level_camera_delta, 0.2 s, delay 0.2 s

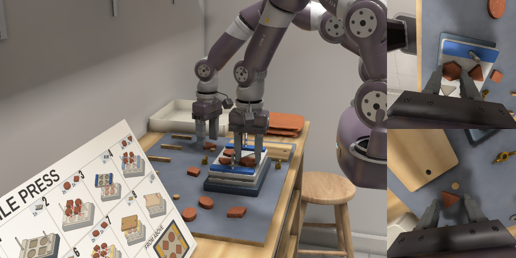R 38 505 1439, 0 100 1, -60 1 -80, 55. L 135 461 1171, 0 100 2, -95 0 30, 40. Base. Camera 548, 0 31 95, 100 1 0

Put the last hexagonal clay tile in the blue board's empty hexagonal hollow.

R501513500500500500481 L500508500501500500515 B500500500
